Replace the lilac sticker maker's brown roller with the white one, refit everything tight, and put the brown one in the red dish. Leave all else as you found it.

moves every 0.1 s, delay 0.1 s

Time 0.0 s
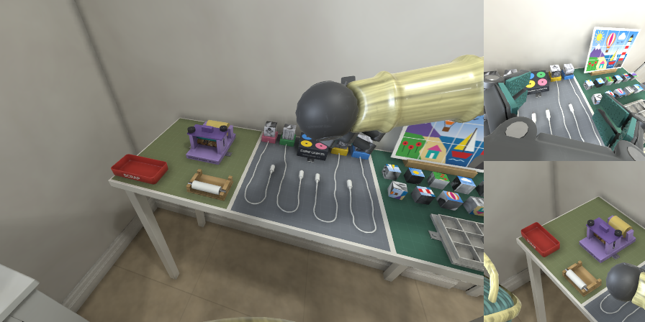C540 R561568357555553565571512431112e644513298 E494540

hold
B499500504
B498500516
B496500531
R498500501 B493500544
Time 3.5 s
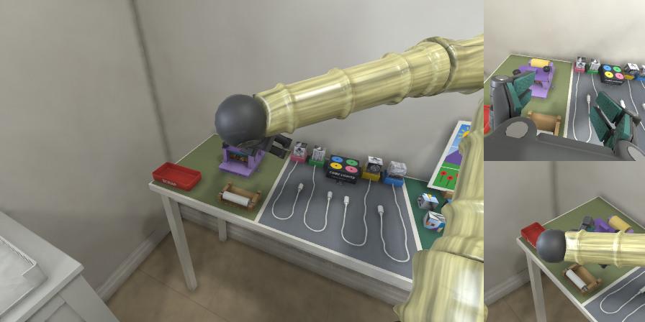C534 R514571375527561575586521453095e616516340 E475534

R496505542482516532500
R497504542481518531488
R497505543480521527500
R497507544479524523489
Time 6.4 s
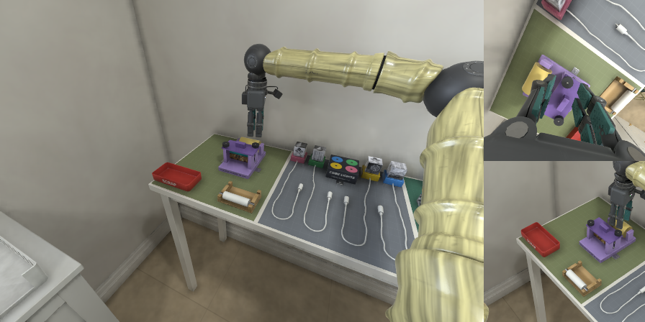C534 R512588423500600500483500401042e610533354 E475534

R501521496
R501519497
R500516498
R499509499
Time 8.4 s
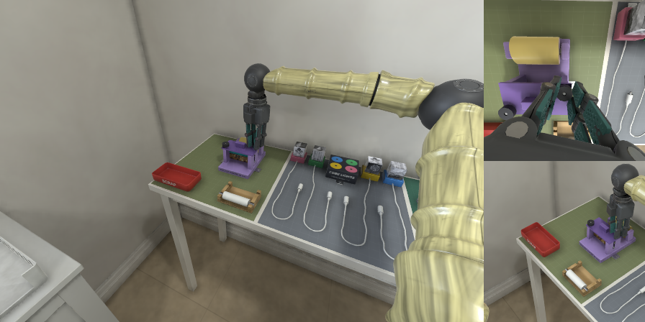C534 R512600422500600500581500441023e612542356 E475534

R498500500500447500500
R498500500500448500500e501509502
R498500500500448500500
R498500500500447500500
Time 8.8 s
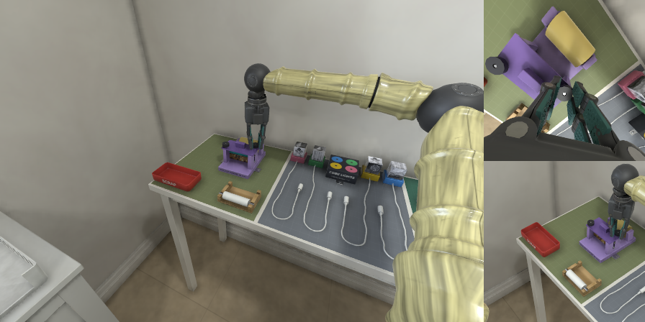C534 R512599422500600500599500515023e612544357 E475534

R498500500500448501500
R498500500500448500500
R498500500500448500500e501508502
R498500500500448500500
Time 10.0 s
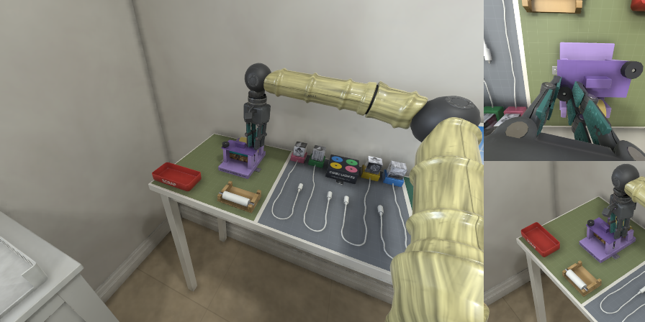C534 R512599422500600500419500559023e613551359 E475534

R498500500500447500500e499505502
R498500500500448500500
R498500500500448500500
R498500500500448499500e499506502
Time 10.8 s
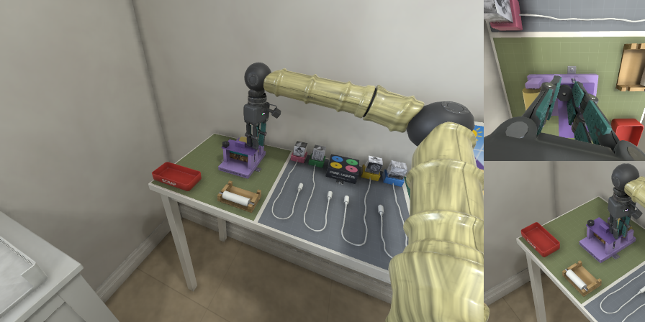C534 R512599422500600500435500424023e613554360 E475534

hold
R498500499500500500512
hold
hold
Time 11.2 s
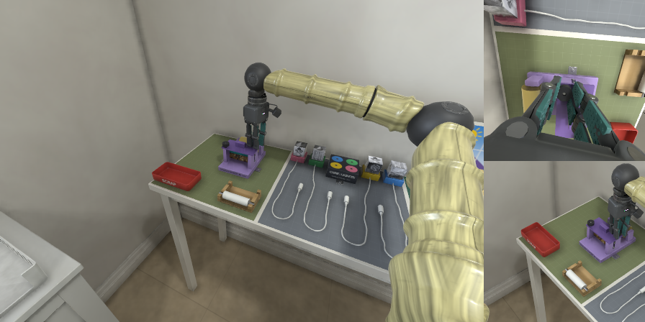C534 R512599422500600500438500422023e613554360 E475534

hold
R500497500
R500490500500502500500
R500485499500508500500
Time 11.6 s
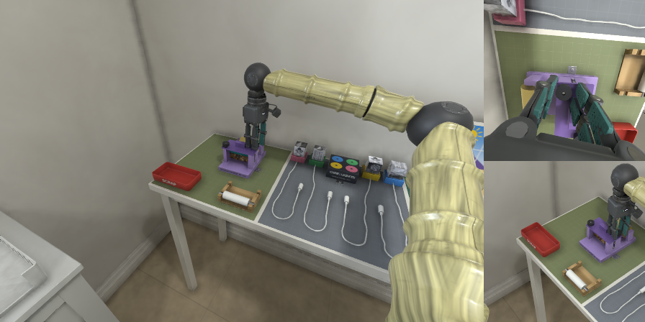C534 R512599422500600500438500422035e613554360 E475534

R500489499500526500500
R500496500500543500500
R500500500500550500500e500499500
R499500499500551500500
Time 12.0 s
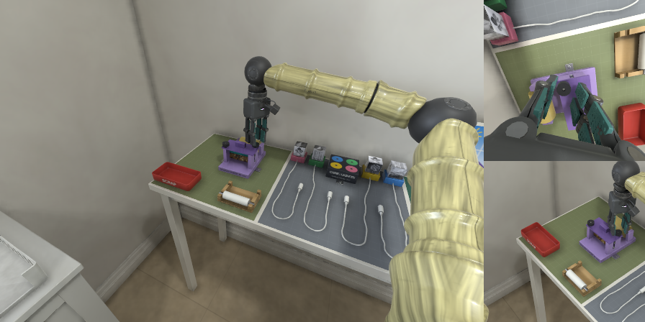C534 R512594422500600500413500450035e613551359 E475534

R499500499500551500500
R500499499500550500500
R500499500500550500500
R500499500500551500500
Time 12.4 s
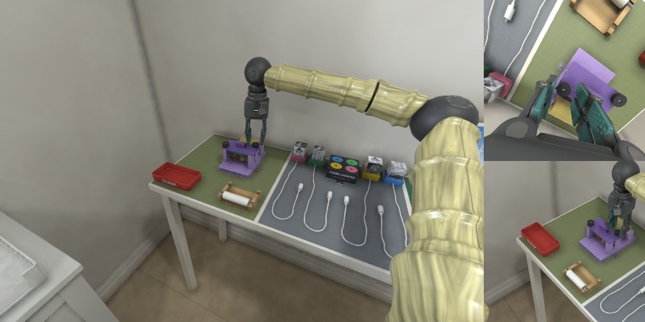C534 R512595422500600500403500525035e613550359 E475534

R499500500500552500500e500497499
R499500499500551500500
R500499499500550500500
R500498500500551500500e500496499
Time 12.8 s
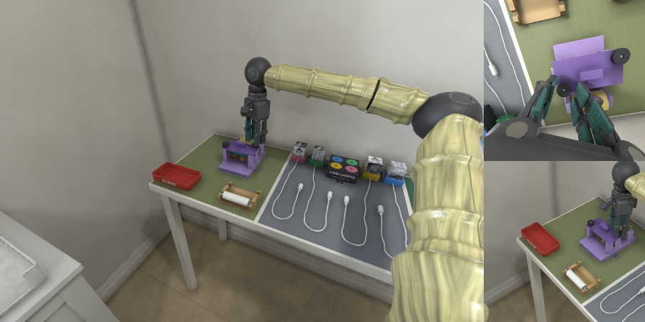C534 R512595422500600500449500586035e613548358 E475534

R499499500500551500500
R499500500500551500500
R500500499500551500500
R500499499500551500500e500495498
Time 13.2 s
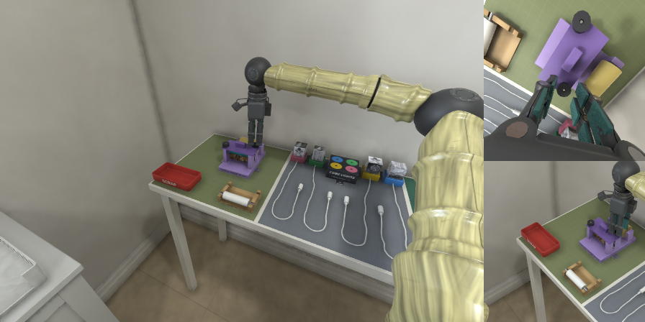C534 R512595422500600500523500597035e613546358 E475534

R499499499500551500500
R499500500500551500500
R499499500500551500500e500496499
R500499499500551500500
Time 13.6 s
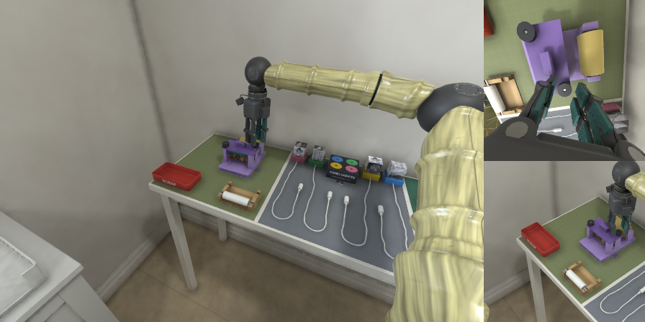C534 R512595422500600500585500553035e612543357 E475534

R500500499500550500500
R500499499500551500500
R499499500500551500500e499495498
R499499500500551500500
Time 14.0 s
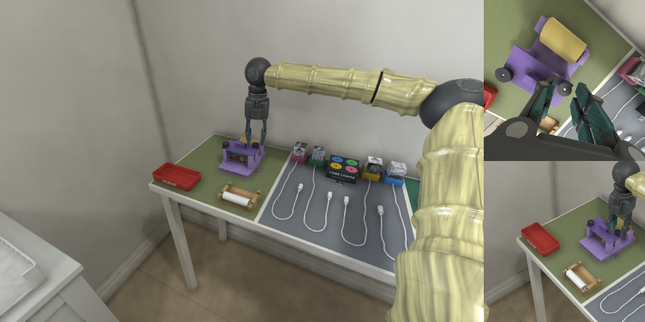C534 R512595422500600500598500478035e612540356 E475534

R500500500500551500500
R500499499500551500500
R500499499500551500500e499495499
R499499500500551500500
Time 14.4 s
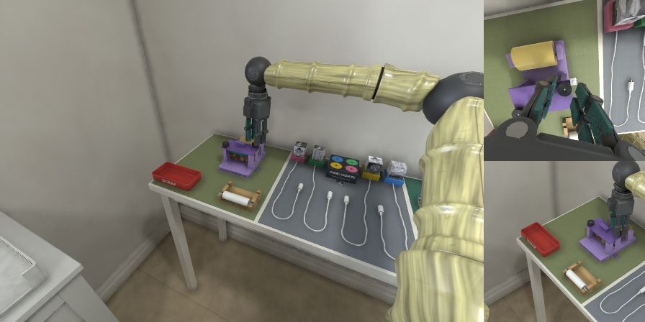C534 R512595422500600500554500416035e612537355 E475534

R500501500500551500500
R500501499500545500500
R500506499500527500500
R499511500500511500500
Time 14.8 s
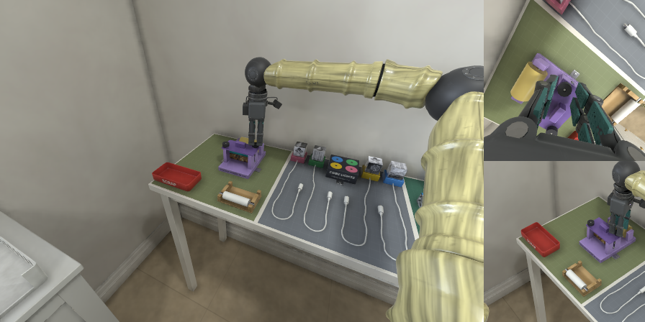C534 R512595422500600500482500402035e611534354 E475534

R500510501
R500505500
hold
hold
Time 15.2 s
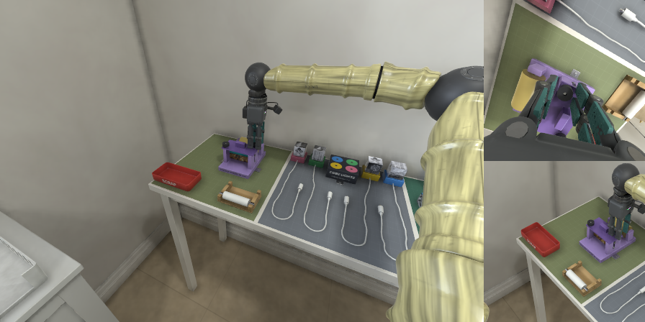C534 R512599422500600500473500404035e611535354 E475534

hold
R499500499500500500465
hold
hold
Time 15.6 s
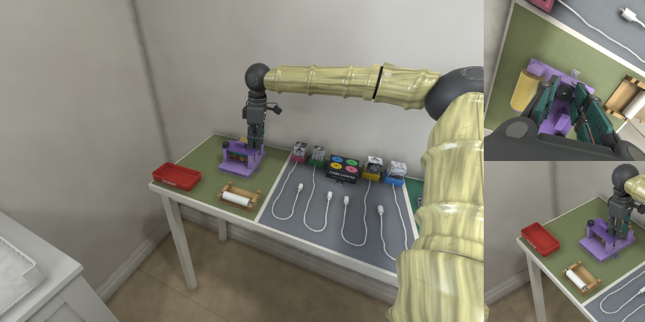C534 R512599422500600500473500404024e611535354 E475534

R500499500
R500499500500493500500
R500499500500474500500e501507502
R499499500500456499500
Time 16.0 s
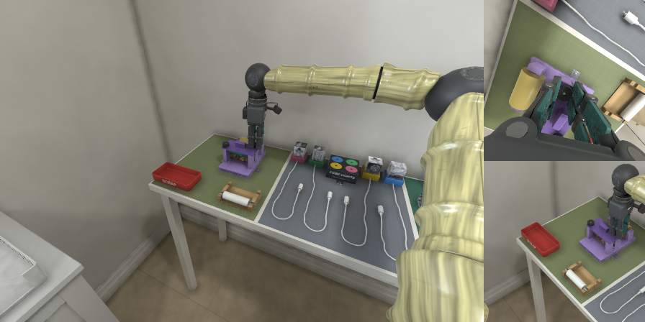C534 R512599422500600500490500400023e611536355 E475534

R499499500500449499500
R499499500500448500500
R499499500500449500500e503511503
R499499500500449500500
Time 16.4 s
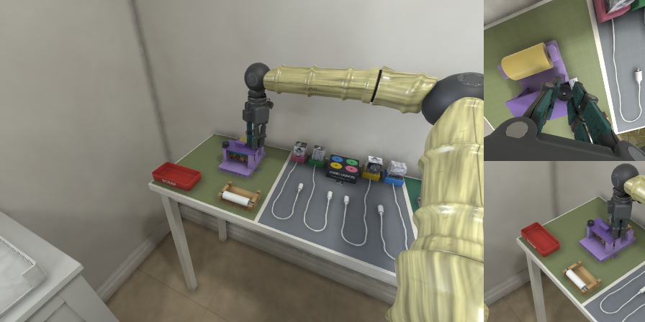C534 R512599422500600500555500417023e612538355 E475534

R499499500500448500500
R499499500500448500500
R499499500500449500500
R498499500500448500500
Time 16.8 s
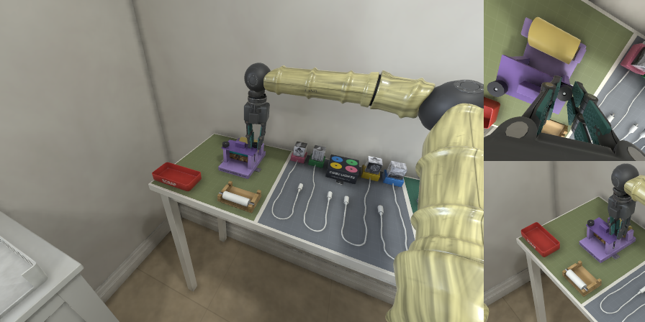C534 R512599422500600500598500480023e612542356 E475534

R498499500500448500500
R498499500500448500500e500508503
R498499500500448500500
R498499500500448500500
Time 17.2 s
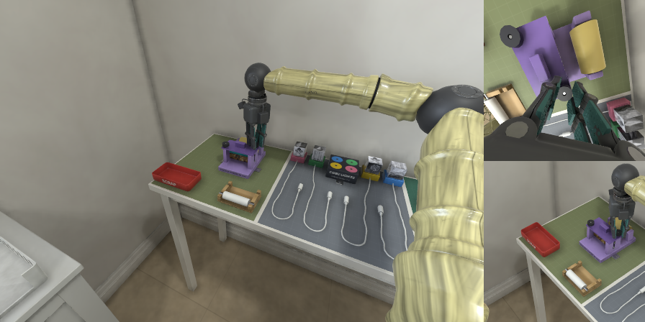C534 R512599422500600500583500556023e613544357 E475534

R498499500500448500500
R498499500500448500500
R498499500500449500500e500507502
R498499500500449500500
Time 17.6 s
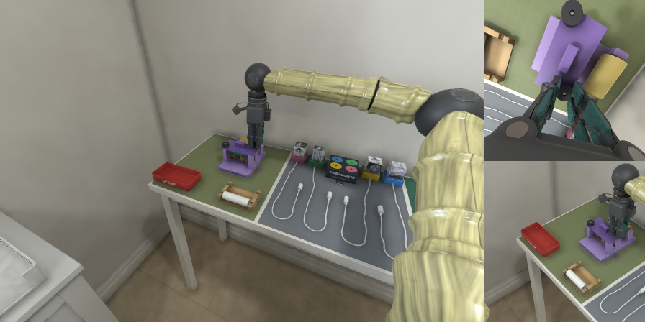C534 R512599422500600500519500598023e613546358 E475534

R498499500500448500500
R499499499500448500500
R499499499500448500500
R499499499500448500500e500507502
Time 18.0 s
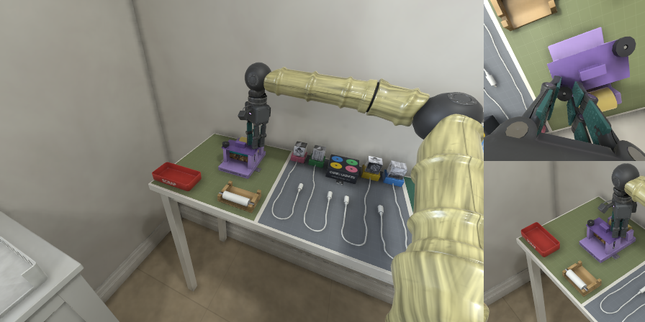C534 R513599422500600500443500582023e613549358 E475534

R498499499500449500500
R498499499500449500500
R498499499500448500500
R498499499500448500500
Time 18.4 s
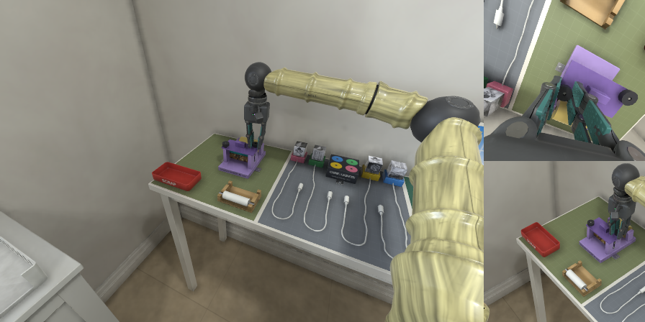C534 R512599422500600500402500518023e613551359 E475534

R498499499500448500500
R498499499500449500500e499508503
R498499499500449500500
R498499499500455500500
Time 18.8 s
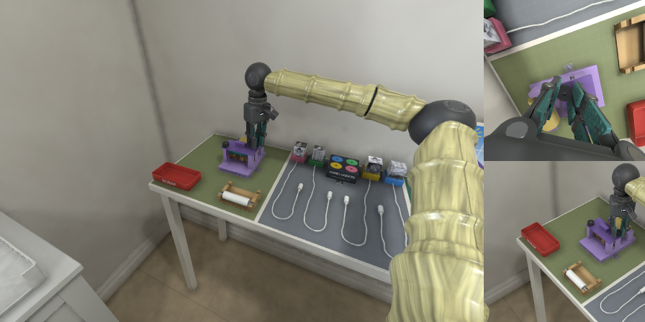C534 R512599422500600500418500443023e613553359 E475534

R498499499500474500500
hold
hold
R498499499500500500512
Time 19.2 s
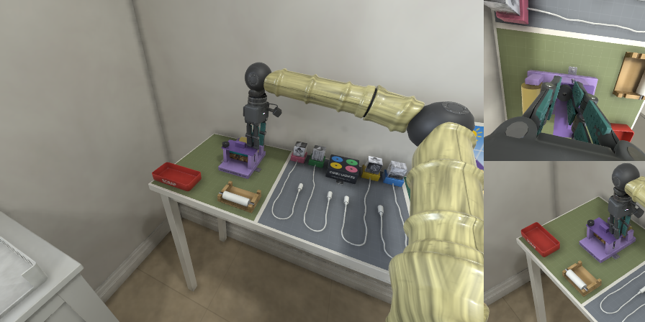C534 R512599422500600500441500419023e613554360 E475534

hold
hold
hold
R500500500
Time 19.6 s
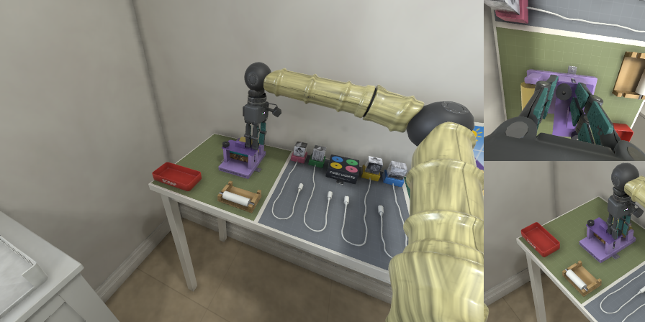C534 R512599422500600500441500419035e613554360 E475534

R500494500500502500500
R500487499500504500500
R499488499501518500500
R499494500500537499500
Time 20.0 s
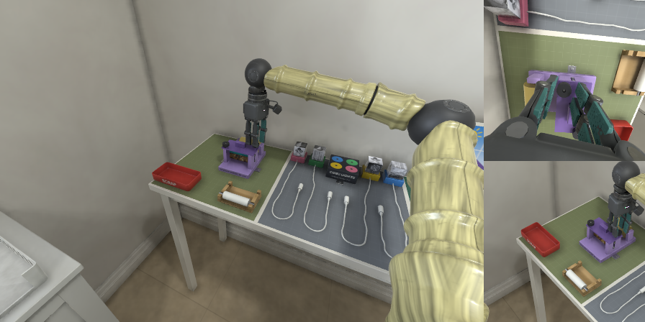C534 R512595422500600500436500423035e613553360 E475534

R500499500500547500500
R500500499500550500500
R500499499500550500500e499498500
R499499500500550500500
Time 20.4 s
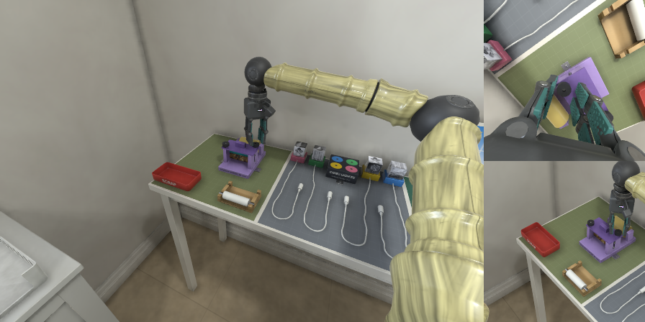C534 R512595422500600500401500484035e613550359 E475534

R500500500500549500500
R500499499500550500500
R500499499500550500500
R499500500500549500500e500497499
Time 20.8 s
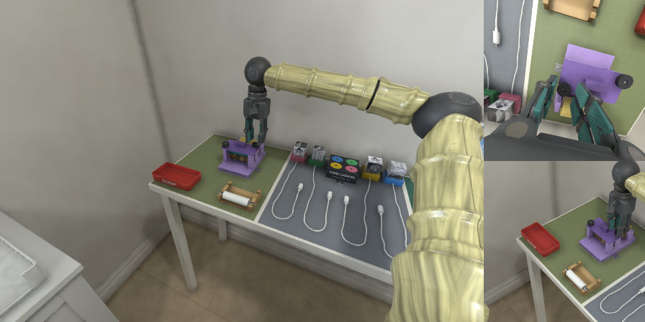C534 R512595422500600500417500556035e613548358 E475534

R499500500500549500500
R500500499500550500500
R500499499500550500500e501498499
R499498499500550500500
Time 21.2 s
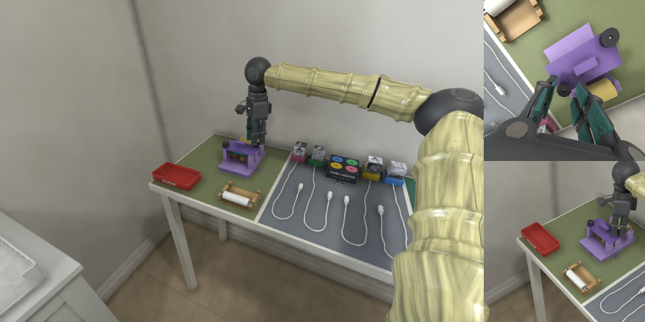C534 R512595422500600500479500598035e613546358 E475534

R499500500500550500500
R499499500500550500500
R500499499500550500500
R500499499501550500500
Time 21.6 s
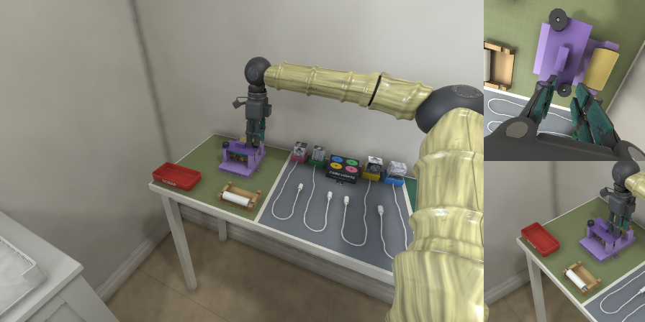C534 R512595422500600499552501585035e612544357 E475534

R500499500501549500500e500497499
R500500500500549500500
R499500500500549500500
R499499499500550500500
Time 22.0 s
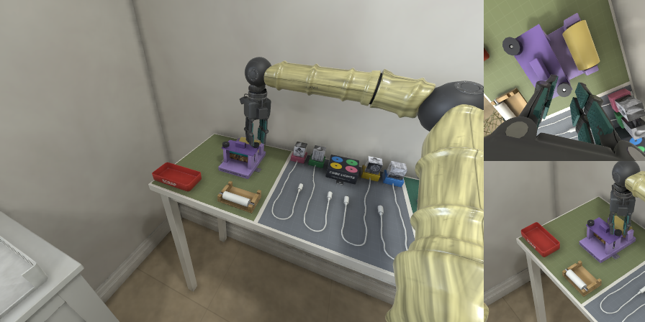C534 R512595422500600500596500527035e612542356 E475534

R500499499500550500500
R500499500500550500500e500496498
R500499500500550500500
R499500499500550500500
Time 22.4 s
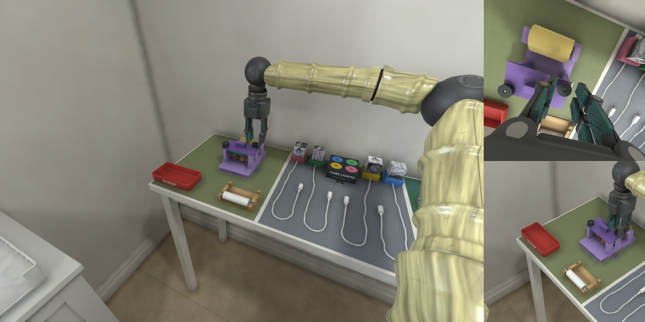C534 R512595422500600500588500452035e612539356 E475534

R499499499500550500500
R499499499500551500500e499494498
R500500500500551500500
R500500500500552500500
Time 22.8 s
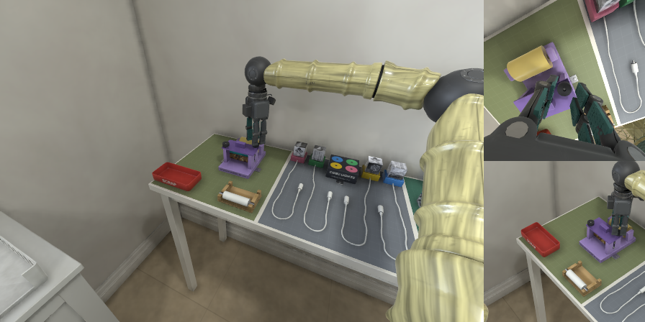C534 R512595422500600500530500404035e611536355 E475534

R500500499500548500500
R499505499500530500500
R499510500500512500500
R500510500e501506502
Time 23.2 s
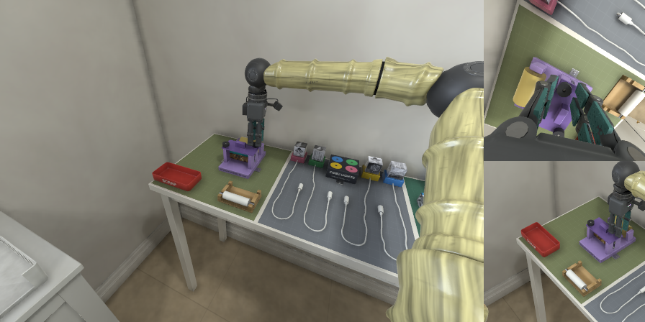C534 R512596422500600500473500404035e611533354 E475534

R500505500
hold
hold
R500500499
hold
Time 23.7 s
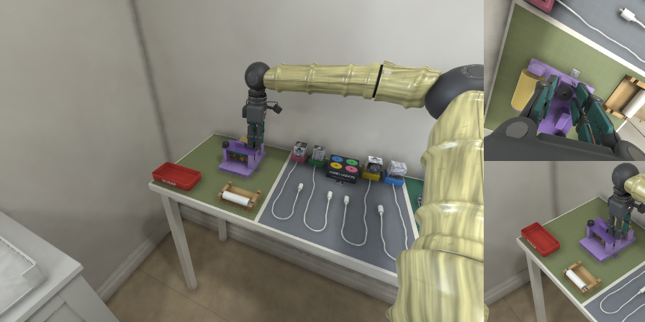C534 R512598422500600500472500404035e611534354 E475534

hold
R499499500500500500465
hold
hold
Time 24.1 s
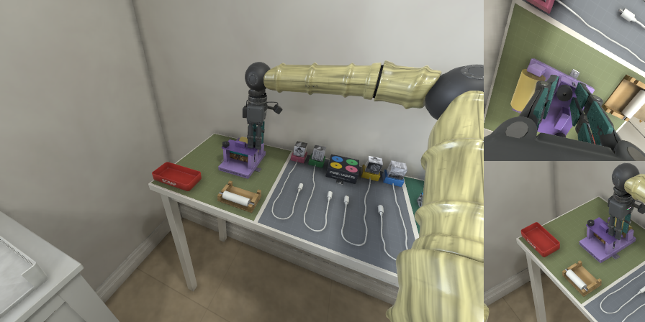C534 R512599422500600500473500404029e611534354 E475534

hold
hold
R500500500501487500500
R500500500501465500500
